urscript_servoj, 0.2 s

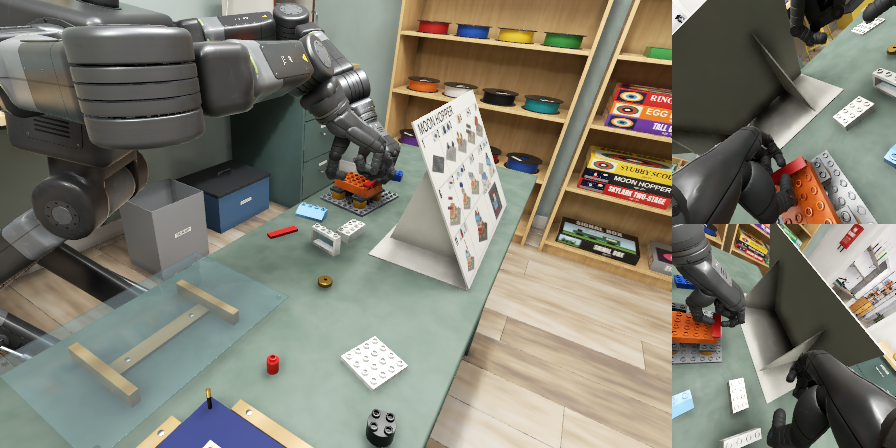R joints 107 42 -95 114 62 -71 67, 532 -101 897, 1 -1 -100, 98 20 0, 24, tips 17 19 106, 16 74 108, 6 43 74, -10 40 66, -22 39 59. L joints 112 33 -117 95 79 -36 34, 585 89 821, 0 -1 -100, -80 60 0, 4, tips 18 -33 107, 18 -59 108, 6 -45 64, -10 -42 58, -21 -42 52. Torso joints 189. Base. Camera 492 -760 1173, 1 87 -49, 100 3 8
servoj([1.8747, 0.7257, -1.6520, 1.9921, 1.0787, -1.2426, 1.1689]) # right
rq_move(190) # right
set_thumb([0.017, 0.019, 0.106]) # right
set_index([0.016, 0.074, 0.108]) # right
set_middle([0.006, 0.043, 0.074]) # right
set_ring([-0.010, 0.040, 0.066]) # right
set_little([-0.022, 0.039, 0.059]) # right
servoj([1.9615, 0.5812, -2.0404, 1.6655, 1.3713, -0.6361, 0.5937]) # left
rq_move(244) # left
set_thumb([0.018, -0.033, 0.107]) # left
set_index([0.018, -0.059, 0.108]) # left
set_middle([0.006, -0.045, 0.064]) # left
set_ring([-0.010, -0.042, 0.058]) # left
set_little([-0.021, -0.042, 0.052]) # left
set_torso([0.189])
set_base([0.000, 0.000, 0.0000])

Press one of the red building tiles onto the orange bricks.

set_thumb([0.016, 0.019, 0.107]) # right
set_index([0.016, 0.075, 0.108]) # right
set_middle([0.006, 0.043, 0.073]) # right
set_ring([-0.010, 0.041, 0.066]) # right
set_little([-0.021, 0.039, 0.058]) # right
servoj([1.9271, 0.6066, -2.0082, 1.6243, 1.5203, -0.6147, 0.4673]) # left
rq_move(255) # left
set_thumb([0.018, -0.035, 0.105]) # left
set_index([0.018, -0.054, 0.106]) # left
set_ring([-0.011, -0.042, 0.058]) # left
set_little([-0.021, -0.041, 0.052]) # left
